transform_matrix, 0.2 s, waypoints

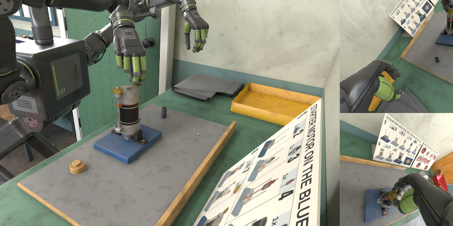R 431 -138 205, 0 -1 -100, 62 -78 1, 12, tips 8 35 122, 23 64 125, 6 61 123, -10 42 56, -22 41 51. L 529 210 240, 0 0 -100, -76 65 0, 33, tips 15 -23 125, 24 -70 125, 6 -71 125, -10 -40 66, -22 -39 59. Base. Camera 678 -727 427, -21 87 -46, 96 26 5
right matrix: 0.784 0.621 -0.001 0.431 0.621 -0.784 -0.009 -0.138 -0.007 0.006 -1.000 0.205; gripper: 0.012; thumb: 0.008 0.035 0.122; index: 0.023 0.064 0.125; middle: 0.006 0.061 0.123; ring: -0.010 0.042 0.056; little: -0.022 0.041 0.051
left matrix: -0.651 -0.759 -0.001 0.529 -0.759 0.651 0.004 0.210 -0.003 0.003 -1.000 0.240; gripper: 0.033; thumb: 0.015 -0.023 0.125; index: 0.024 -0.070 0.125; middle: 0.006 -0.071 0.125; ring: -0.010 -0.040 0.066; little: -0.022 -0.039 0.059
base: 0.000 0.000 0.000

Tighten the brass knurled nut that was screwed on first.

right matrix: 0.762 0.648 0.002 0.431 0.648 -0.762 0.003 -0.136 0.003 -0.001 -1.000 0.205; gripper: 0.000; thumb: 0.011 0.042 0.121; index: 0.023 0.059 0.124; middle: 0.006 0.059 0.123; ring: -0.009 0.042 0.056; little: -0.021 0.041 0.051
left matrix: -0.651 -0.759 -0.001 0.528 -0.759 0.651 0.005 0.210 -0.003 0.004 -1.000 0.240; gripper: 0.032; middle: 0.006 -0.071 0.126; ring: -0.010 -0.041 0.065; little: -0.021 -0.039 0.059
